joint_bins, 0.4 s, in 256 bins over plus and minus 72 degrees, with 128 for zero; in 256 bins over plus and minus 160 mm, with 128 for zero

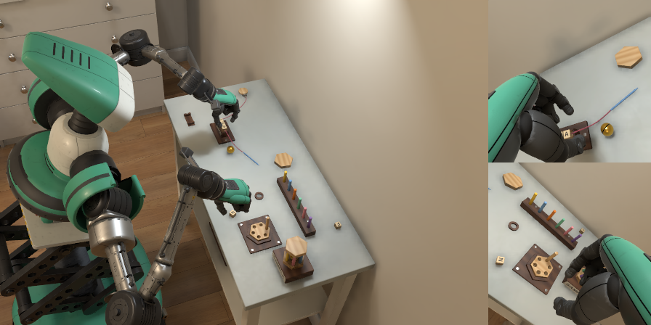R joints 149 104 -88 138 92 -93 33, 399 -342 193, 0 -1 -100, 100 0 0, 17, tips 15 25 124, 16 69 125, 6 44 74, -10 40 66, -22 39 60. L joints 113 26 -75 109 60 -99 84, 548 -2 139, 1 -5 -100, -99 -10 0, 18, tips 15 -24 124, 15 -70 125, 6 -44 74, -10 -40 66, -22 -39 60. Torso joints 93. Base. Camera 27 -1034 1298, 32 56 -76, 89 -45 4

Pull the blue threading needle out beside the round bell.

128 128 128 128 128 128 128 43 128 128 128 128 128 128 128 128 128 128 128 128 128 128 128 128 162 142 159 146 130 109 47 128 128 128 128 128 128 128 128 128 128 128 128 128 128 128 128 128 128 128
